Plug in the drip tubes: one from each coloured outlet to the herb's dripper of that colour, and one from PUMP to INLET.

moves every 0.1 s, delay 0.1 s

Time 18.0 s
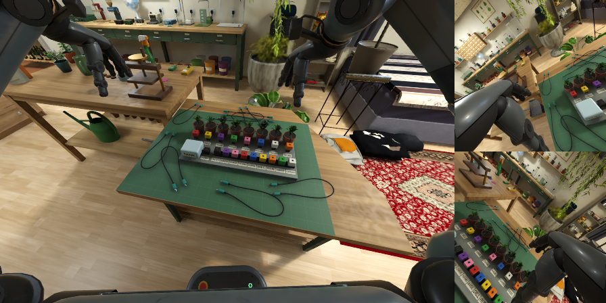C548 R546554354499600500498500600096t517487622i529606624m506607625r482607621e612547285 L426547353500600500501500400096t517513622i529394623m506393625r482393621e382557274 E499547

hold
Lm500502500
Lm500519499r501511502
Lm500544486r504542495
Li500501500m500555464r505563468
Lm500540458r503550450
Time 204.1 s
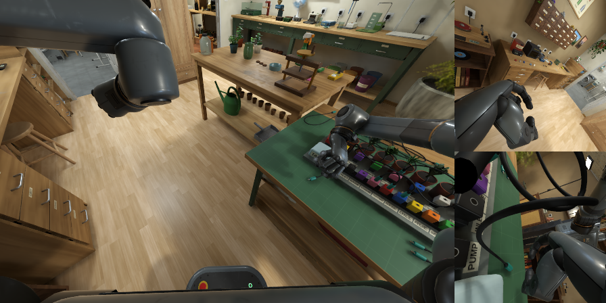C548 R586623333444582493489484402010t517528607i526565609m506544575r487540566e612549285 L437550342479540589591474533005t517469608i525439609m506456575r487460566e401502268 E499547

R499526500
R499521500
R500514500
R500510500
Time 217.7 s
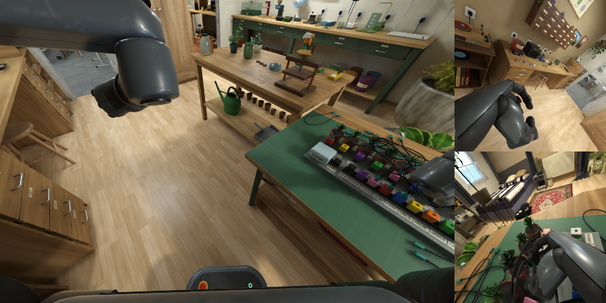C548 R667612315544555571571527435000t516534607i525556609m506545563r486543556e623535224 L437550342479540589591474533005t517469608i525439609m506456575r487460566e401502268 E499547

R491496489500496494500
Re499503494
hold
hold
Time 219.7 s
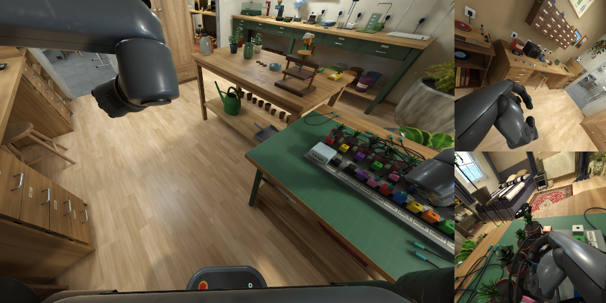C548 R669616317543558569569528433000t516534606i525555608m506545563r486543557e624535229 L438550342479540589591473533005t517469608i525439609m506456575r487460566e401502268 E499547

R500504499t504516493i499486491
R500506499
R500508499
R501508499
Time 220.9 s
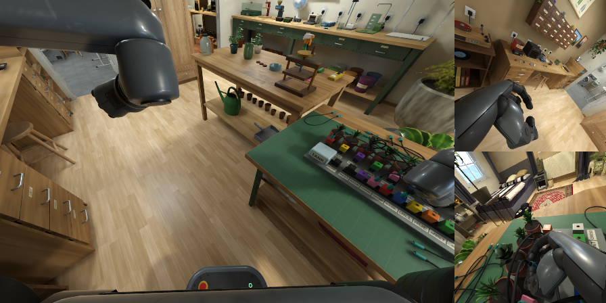C548 R669618317543558569569528434000t516535606i525555608m506545563r486543557e625535231 L438550342479540589590473533005t517469608i525439609m506456575r487460566e401502268 E499547

R501503498
hold
R501503499
hold
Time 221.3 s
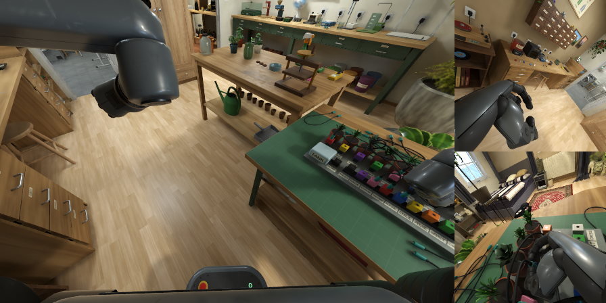C548 R669617317543558569569528433000t516535606i525555608m506545563r486543557e624535230 L438550342479540589591473533005t517469608i525439609m506456575r487460566e401502268 E499547

hold
R501503499t502508497i499492496
Rt501500500i500499500
R501502499t500499500i500501500
Rt500499500i500502500
R501501500t500499500i500502500
R500500500t500498500i500503500
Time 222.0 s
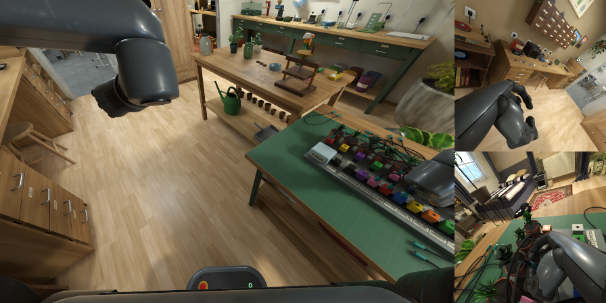C548 R669618316543558569569528433003t516532607i525557608m506545563r486543557e624535230 L438550342479540589591474533005t517469608i525439609m506456575r487460566e401502268 E499547

R500498500t500497500i500503500
Rt500497500
Rt500499500
hold
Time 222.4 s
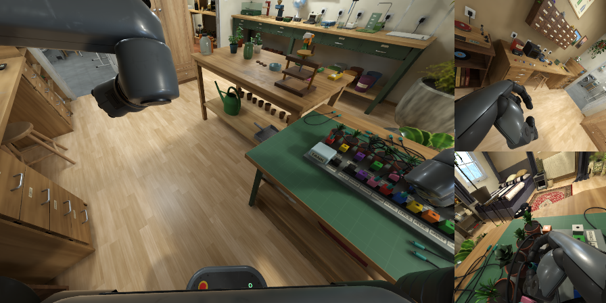C548 R669617317543558569569528433007t515529607i525560608m506545563r486543557e624535230 L438550342479540589591474533005t517469608i525439609m506456575r487460566e401502268 E499547

hold
hold
R499500499499499497500
R498500498499497494500
R497500498499497494500
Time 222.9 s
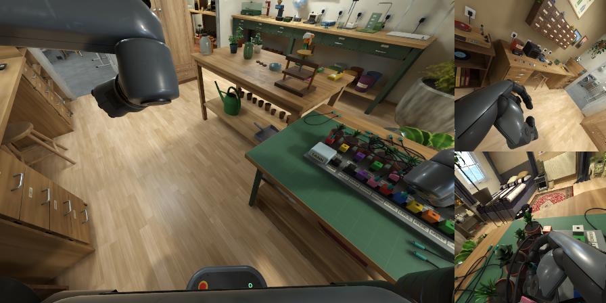C548 R669617316544558569571525434007t515529607i525560608m506545563r486543557e624535230 L437550342479540589591474533005t517469608i525439609m506456575r487460566e401502268 E499547

R497500498499498494500
hold
R500500500500499499500t501501500i500502500m500499505r500498504
Ri500503500m500498507r500499505
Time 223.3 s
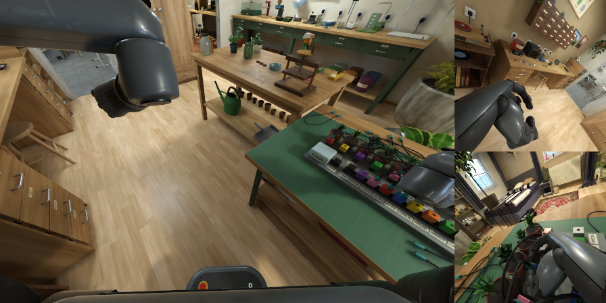C548 R668617316545555570574520436007t516529607i525560608m506545564r486543557e624534230 L438550342479540589591474533005t517469608i525439609m506456575r487460566e401502268 E499547

R500500500m500499508r500499505
Rt501500501i500501501m500500506r500499505
Rm500500504r500499504
Rt501503501i500498501m500500503r500499504
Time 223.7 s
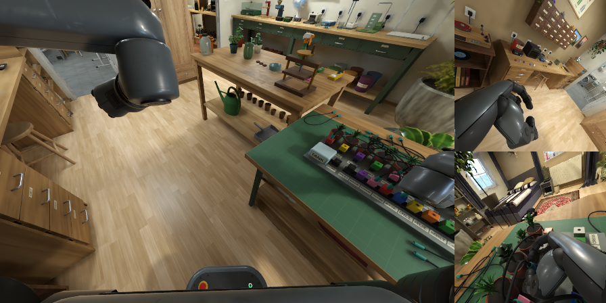C548 R668617316545555570575520436007t517530607i525563609m506543573r487541564e624534230 L438550342479540589591474533005t517469608i525439609m506456575r487460566e401502268 E499547

Rt500505500i499495500
Ri499495500
Rt500498500i499494500
Ri500497500
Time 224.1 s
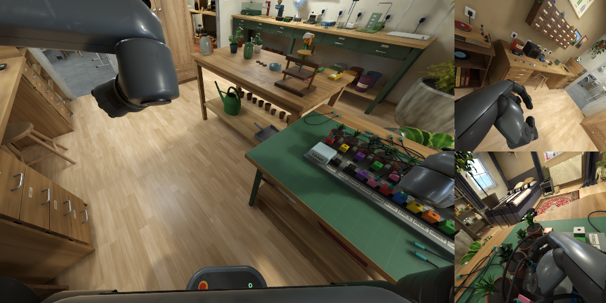C548 R668617316545555570575520436002t517532608i525558610m506543575r487541567e624534230 L438550342479540589591474533005t517469608i525439609m506456575r487460566e401502268 E499547

Rt501505497i499494496m500500499r500500499
Rt502514494i499489493m500500497r500500497
Rt503519491i499485490
Rm500500497r500500497
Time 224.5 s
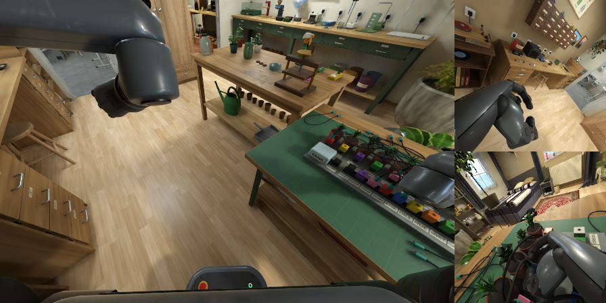C548 R668617316545555570575520436000t516534606i525555608m506544572r487541564e624534230 L438550342479540589591474533005t517469608i525439609m506456575r487460566e401502268 E499547

Rt503516493m500500497r500500497
Rm500500497r500500497
Rm500500497r500500497
Rm500500497r500500497
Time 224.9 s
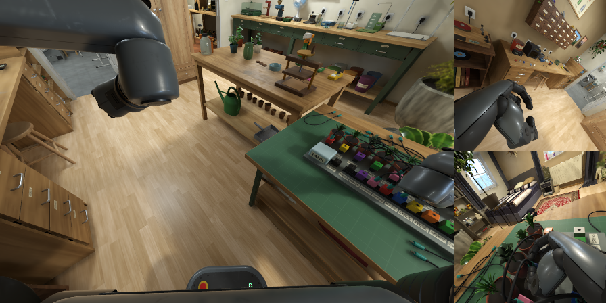C548 R668617316545555570575520436000t515535606i525555609m506544569r487541561e624534230 L438550342479540589591473533005t517469608i525439609m506456575r487460566e401502268 E499547

R501501499500501501500
R502500500499503506500m500500497r500501498
R502500502499504511500
R502500502499503509500
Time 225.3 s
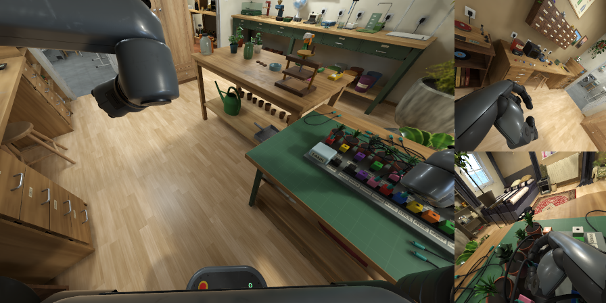C548 R668617316543559568570525433000t515535606i525555609m506544565r487541558e624534230 L438550342479540589591473533005t517469608i525439609m506456575r487460566e401502268 E499547

R501501501500501504500m500501498r500501499
R500501500
hold
Rt506518491i499483488
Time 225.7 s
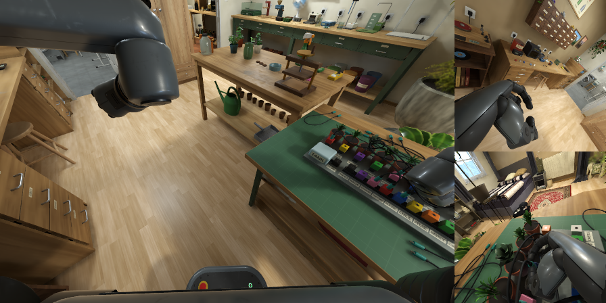C548 R668617317542561568569528433000t515535606i525555609m506545563r486542557e624534230 L438550342479540589591473533005t517469608i525439609m506456575r487460566e401502268 E499547

Rt507525485i498477481
Rt507526484i498476480
Rt508526484i498475480
Ri498476480
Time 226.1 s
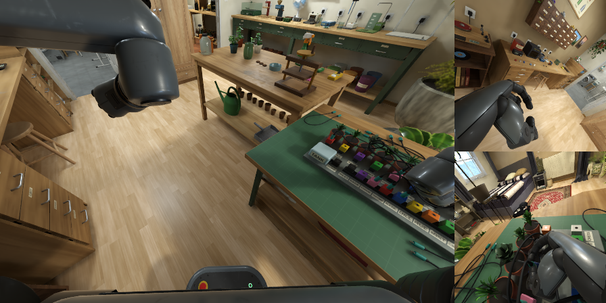C548 R668617317542561568569528433000t512537605i525554608m506545563r486542557e624534230 L438550342479540589591473533005t517469608i525439609m506456575r487460566e401502268 E499547

R502504499
R502508499
R502511498
R503513498
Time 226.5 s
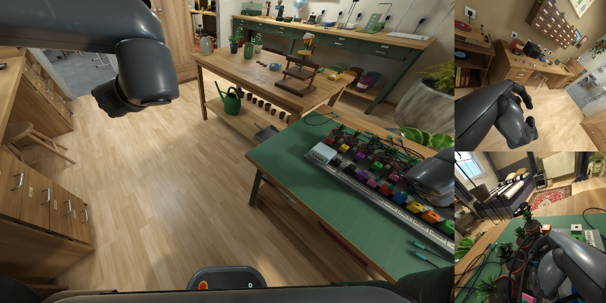C548 R669618317542560568569528433000t512537605i525554608m506545563r486542557e625534231 L438550342479540589590473533005t517469608i525439609m506456575r487460566e402502268 E499547

R504515498
R504516498
R503515498i499479484
hold
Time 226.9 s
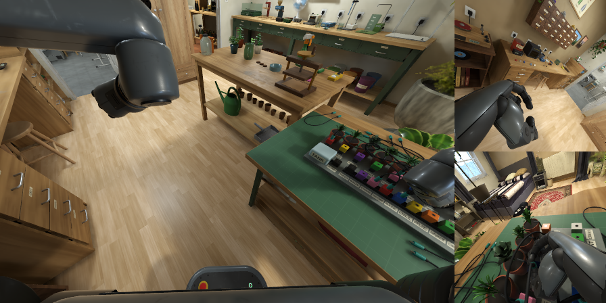C548 R669619317542560568569528433000t510536604i524551605m506545563r486542557e625534232 L438550342479540589590473533005t517469608i525439609m506456575r487460566e402502268 E499547

hold
R503508499
R503503499
R503503499e500502496
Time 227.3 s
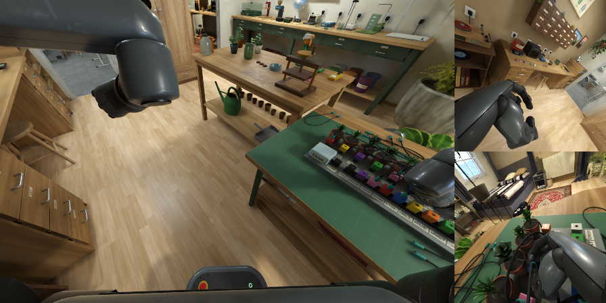C548 R669618317541561568569528433000t509536605i524550605m506545563r486542557e625534231 L438550342479540589591473533005t517469608i525439609m506456575r487460566e401502268 E499547

Re501504499
hold
hold
R505504498
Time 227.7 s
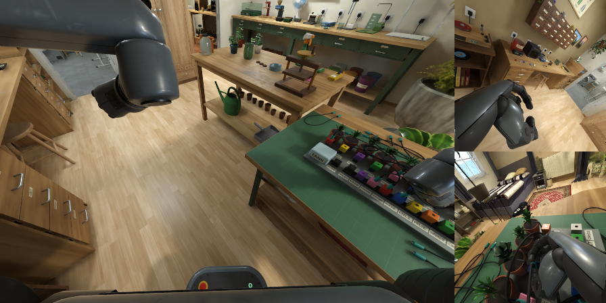C548 R669618317542561568568528433000t509536605i524550605m506545563r486542557e625535230 L438550342479540589590473533005t517469608i525439609m506456575r487460566e401502268 E499547

R508504498
R508507498
R508510498
R508513498
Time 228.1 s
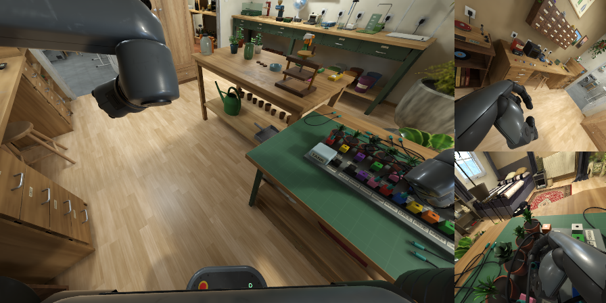C548 R670619317541560568569528433000t509535605i524550605m506545563r486542557e625535231 L438551342479540589590473533005t517469608i525439609m506456575r487460566e402502268 E499547

R508515497
R507517497
R507518497t513528484i499483488
Ri499485491
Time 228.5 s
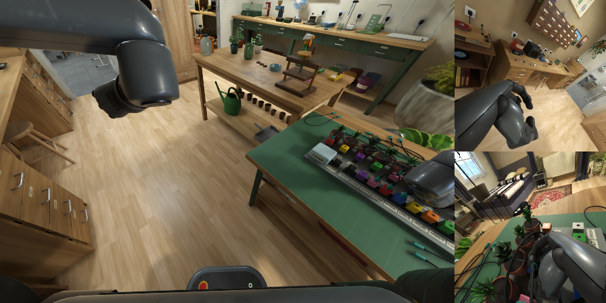C548 R670620317542560568569529433000t509534605i524547601m506545563r486542557e626535233 L438551342479540589590473533005t517469608i525439609m506456575r487460566e402502268 E499547

hold
hold
R505510497
R504504497
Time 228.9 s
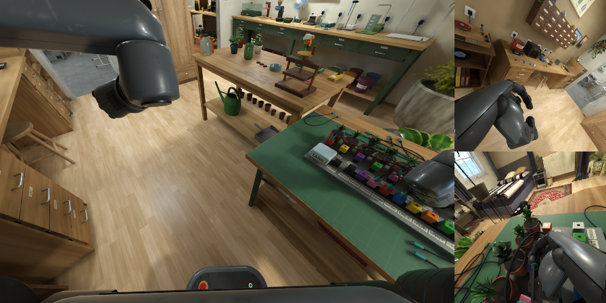C548 R670620317541561568568529433000t509534606i524547602m506545563r486542557e626535232 L438551342479540589590473533005t517469608i525439609m506456575r487460566e402502268 E499547

R504504498
Rt511527484i499485490
R505503494t510525486i499487491
Ri499487491
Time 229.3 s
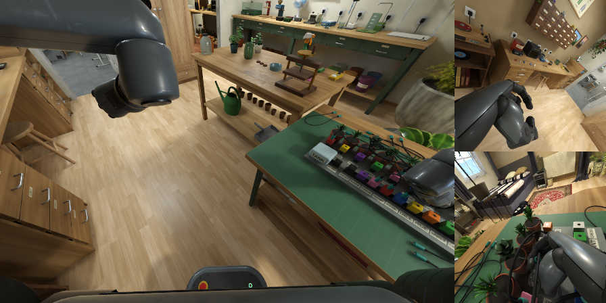C548 R669619318541561568569528433000t512542604i523540602m506545563r486542557e625535232 L438550342479540589590473533005t517469608i525439609m506456575r487460566e401502268 E499547

Rt511525485i499487489
Ri499487488
Rt510524486i499488489
R506504496t509520489i499491492r500501499
R507504498t508516492i499494495m500500499
R507504499t508513495i500497498
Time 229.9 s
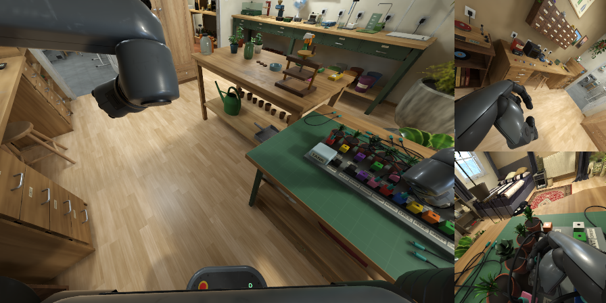C548 R669619318541561568569528433000t512542605i523540602m506545563r486543556e625535232 L438550342479540589590473533005t517469608i525439609m506456575r487460566e401502268 E499547

R507505499t507511496i500499499
R505504498t507510496i500499500m500500501
R504504497t506509496i500499500
R503504498i500499500 L501500499
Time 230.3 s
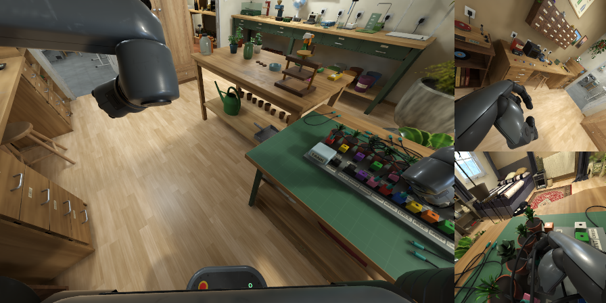C548 R670620319542561568569528433000t513542606i523540603m506545562r486543556e625535233 L438550342479540589591473533005t517469608i525439609m506456575r487460566e401502268 E499547

Rt506508496i500501500
Rt506507497
R502503500
R501503503
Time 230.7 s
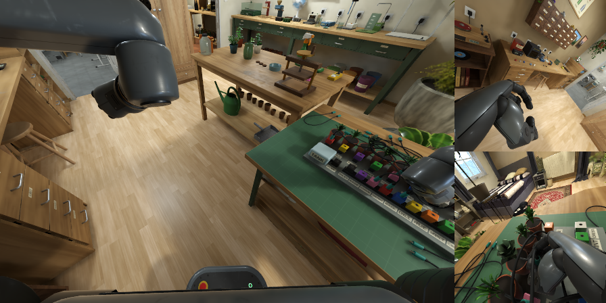C548 R670620319542561568569528433000t513543606i524541603m506545563r486543556e625535234 L437551342479540589591473533005t517469608i525439609m506456575r487460566e401502268 E499547

Rt506507497
Ri500499500
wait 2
R501501500500500500500 B500500500
hold
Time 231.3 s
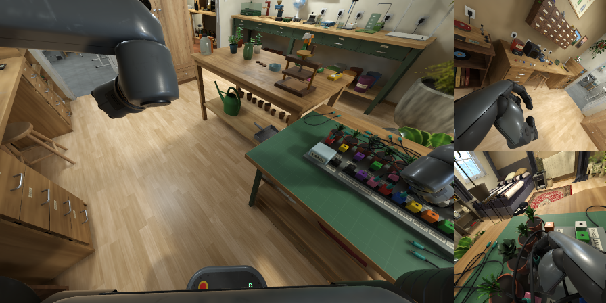C548 R670620320542561567568528432000t513544606i524542604m506545563r486543556e625535235 L437550342479540589591473533005t517469608i525439609m506456575r487460566e401502268 E499547

hold
hold
R500500500500500500500
Rt506507497
hold
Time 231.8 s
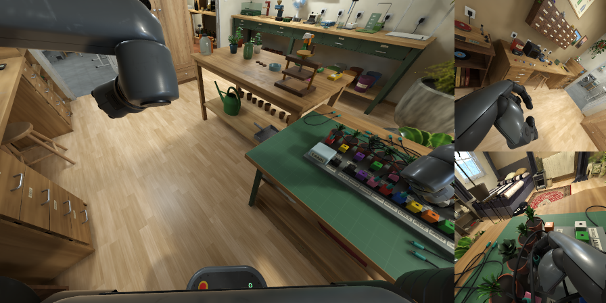C548 R669620320542561567568528432000t513544606i524542604m506545563r486543556e625535234 L437550342479540589591473533005t517469608i525439609m506456575r487460566e401502268 E499547

Rt505506497
R501501500t505505497i500500499r500499501
R501502500t504499499i501507502m500500502r500498503
R501503500t502490500i501517504m500499507r500497506
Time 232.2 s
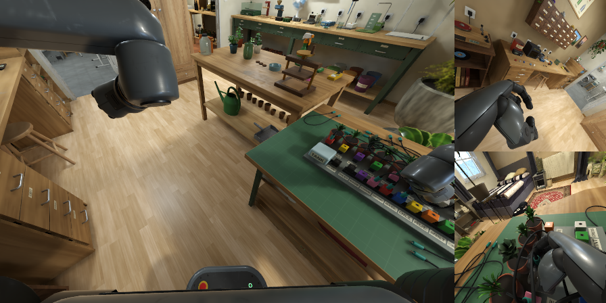C548 R670620320542561567568528432000t513544606i524542603m506545563r486543557e625535235 L437550342479540589591473533005t517469608i525439609m506456575r487460566e401502268 E499547

Rt501483502i502523505m500497509r500500507
Rt501483503i502523506m500499510r500500507
Rt502491501m500500508r500499505
Rm500502506r500499503
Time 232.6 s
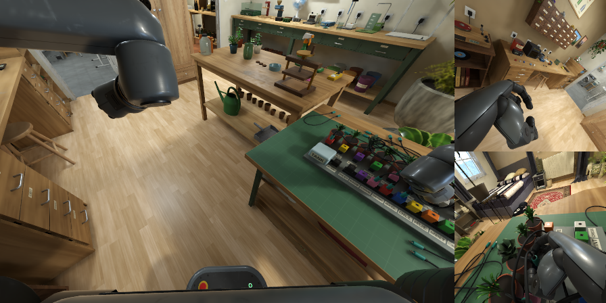C548 R670620320542561567568527432009t514528608i526565608m506543572r487541565e625535235 L437550342479540589591473533005t517469608i525439609m506456575r487460566e401502268 E499547

Rt502500499i500502501m500501505
Ri500500501m500501504
R501503502i500499501m500501504
Rt501500500i500498501
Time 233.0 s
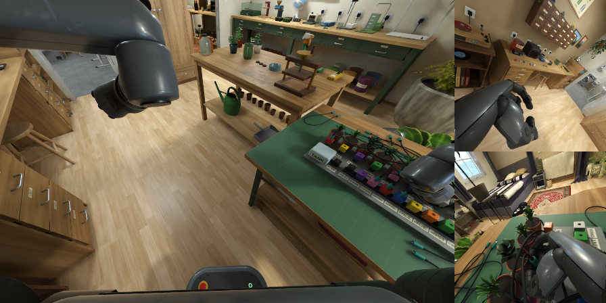C548 R670620320542561567568527432011t516527607i526567609m506543576r487540567e625535235 L437551342479540589591473533005t517469608i525439609m506456575r487460566e401502268 E499547

Rt501501500i500497500
Rm500502502
Ri500498500
Ri500499500m500502501
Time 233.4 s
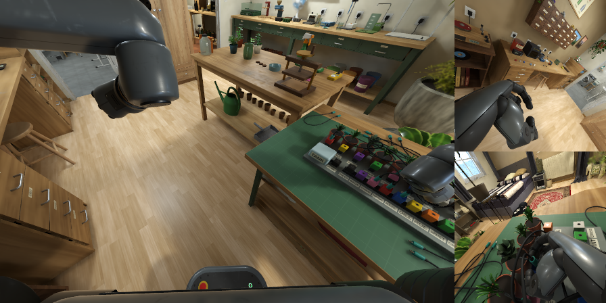C548 R670620320542561567568527432009t517528607i525564609m506544576r487540567e625535235 L437551342479540589591473533005t517469608i525439609m506456575r487460566e401502268 E499547

R501503501
R501502501
Ri500501499
Rm500500501
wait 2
R500501501
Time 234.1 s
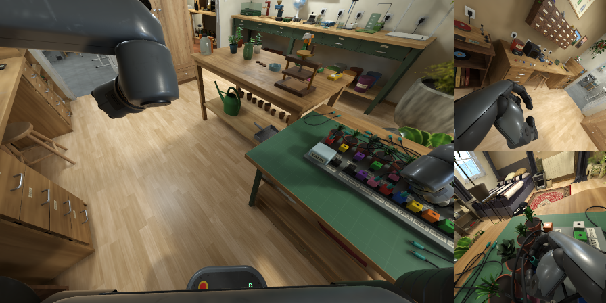C548 R670620320542561567568527432009t517529607i526565608m506544576r487540567e625535235 L437550342479540589591473533005t517469608i525439609m506456575r487460566e401502268 E499547

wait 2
R500501500501499499500
R500499498502498497500
R499497495503497496500
R498495494503497495500m500500499
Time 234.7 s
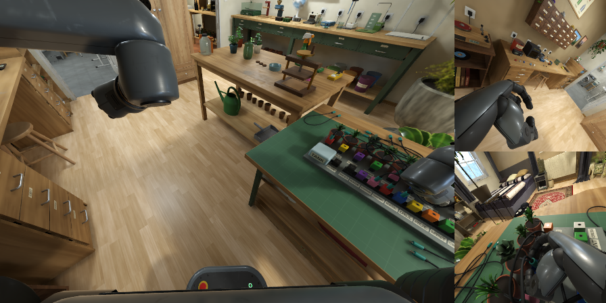C548 R669619319542558569571526435009t517529607i526565608m506544576r487540567e624535232 L437550342479540589591474533005t517469608i525439609m506456575r487460566e400502268 E499547

R498494493503497495500
R499496496
hold
R500500500
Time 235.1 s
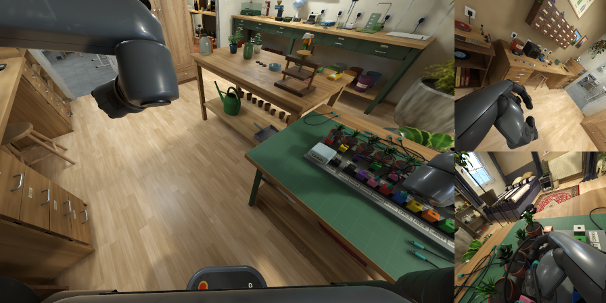C548 R669617317543555572574525437009t517528607i526565608m506544575r487540567e624535229 L437550342479540589591473533005t517469608i525439609m506456575r487460566e401502268 E499547

hold
hold
hold
Rt501503500i500497500
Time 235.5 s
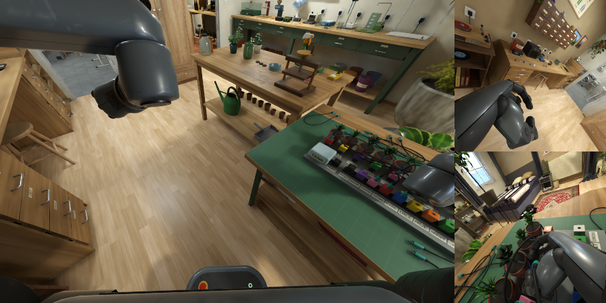C548 R669617317543555572574525437009t517528607i526565608m506544575r487540567e624535229 L437550342479540589591474533005t517469608i525439609m506456575r487460566e401502268 E499547

Rt500504500i499496500
Ri499496500
Rt500502500i500496500
Ri499496500
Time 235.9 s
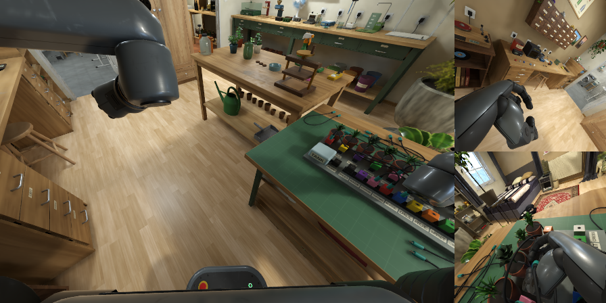C548 R669617317543555572574525437003t517532607i525560608m506544575r487540567e624535229 L437550342479540589591474533005t517469608i525439609m506456575r487460566e401502268 E499547

Rt500502500i499496500
Rt500503500i499496500
Rt500504500i500496500
Rt500504500i499495500
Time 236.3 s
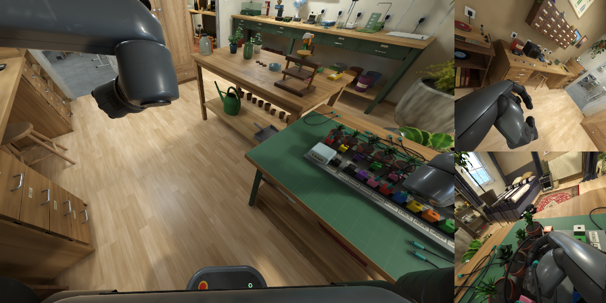C548 R669617317543555572574525437000t517535607i525555609m506544575r487540567e624535229 L437550342479540589591474533005t517469608i525439609m506456575r487460566e401502268 E499547

Rt500504500i499495500
Rt500504500i500496500
Rt500504500i500496499
Rt500504500i500496499
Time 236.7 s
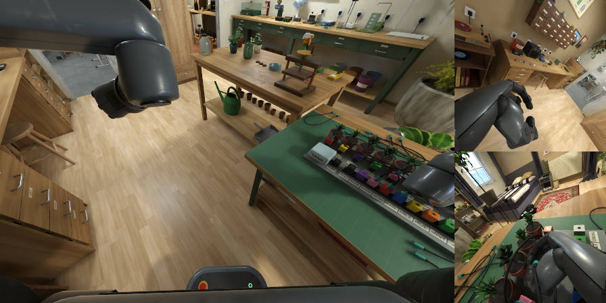C548 R669617317543555572574525437000t517539608i524550609m506544575r487540567e624535229 L437550342479540589591474533005t517469608i525439609m506456575r487460566e401502268 E499547

Rt501505500
Rt501505499
Rt501506499
Rt501503498i500497498
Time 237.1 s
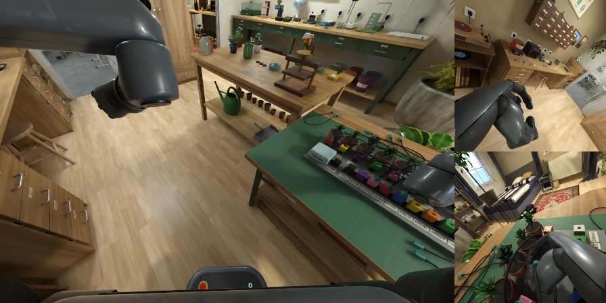C548 R669617317543555572574525437000t517540609i524550610m506544575r487540567e624535229 L437550342479540589591474533005t517469608i525439609m506456575r487460566e401502268 E499547

Rt502508496i500493495m500499498r500500498
Rt503513492i499487491m500500497r500500497
Rt504518488i499483486m500500497r500500497
Rt504517489i499484487m500500497r500500497
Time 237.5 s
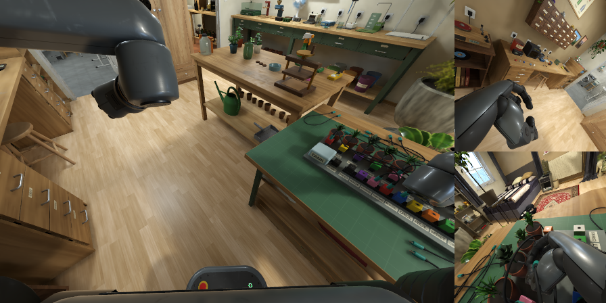C548 R669617317543555572574525437000t515543607i524548609m506544572r487540564e624535229 L437550342479540589591474533005t517469608i525439609m506456575r487460566e401502268 E499547

Rm500500497r500500497
Rt506515491i499486489m500500497r500500497
Rm500500497r500500497
Rm500500497r500500497
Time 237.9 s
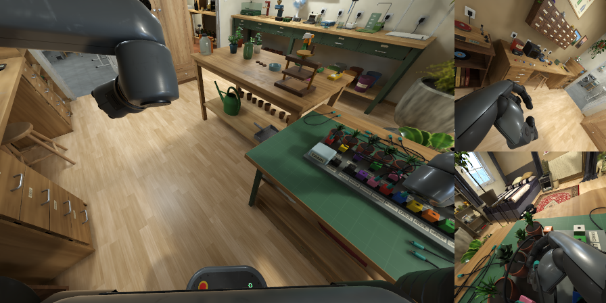C548 R669617317543555572574525437000t514544606i524547608m506544569r487540560e624535229 L437550342479540589591474533005t517469608i525439609m506456575r487460566e401502268 E499547

Rm500500497
Rm500500497r500501498
Rm500500497
Rm500501498r500501499
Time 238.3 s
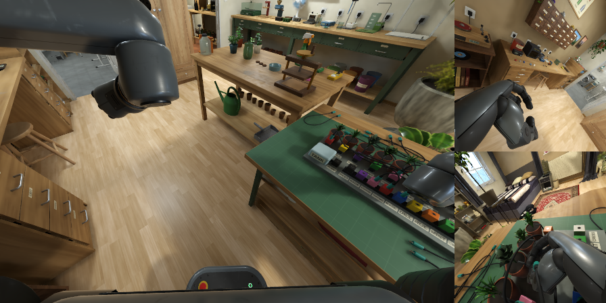C548 R669617317543555572574525437000t514544606i524547608m506544565r487541558e624535229 L437550342479540589591474533005t517469608i525439609m506456575r487460566e401502268 E499547

Rm500501498r500501499
Rr500501499
Rr500501499
hold
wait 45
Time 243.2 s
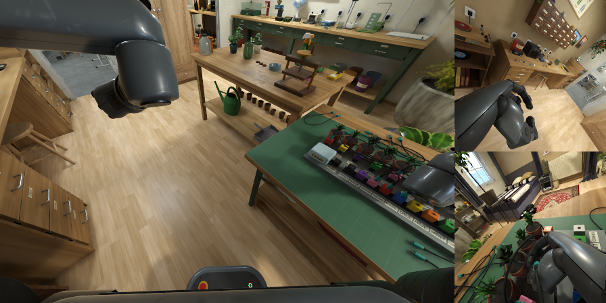C548 R669617317543555572574525437000t514544606i524547608m506545563r486543556e624535229 L437550342479540589591474533005t517469608i525439609m506456575r487460566e401502268 E499547

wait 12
R499494499
R497488497
R494484494
R492482491500500499500
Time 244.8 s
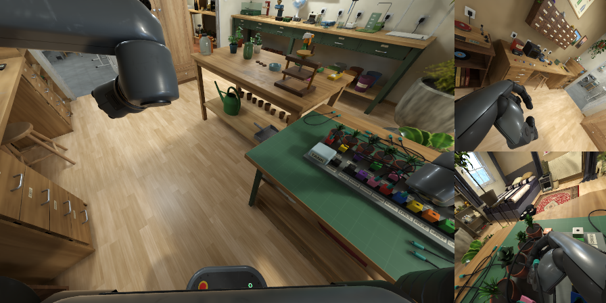C548 R668613316543555572574525437000t514544606i524547608m506545563r486543556e623535225 L437550342479540589591474533005t517469608i525439609m506456575r487460566e401502268 E499547

R490480490
R487480488
R483481485
R480483483e489492479
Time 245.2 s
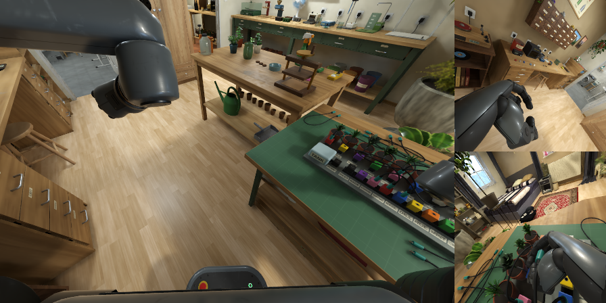C548 R662605310543555572574524437000t514544606i524547608m506545563r486543556e619535214 L437550342479540589591474533005t517469608i525439609m506456575r487460566e401502268 E499547

R476486483e489486485
R472490483e489484488
R469495484e490484492
R467500485e492486497
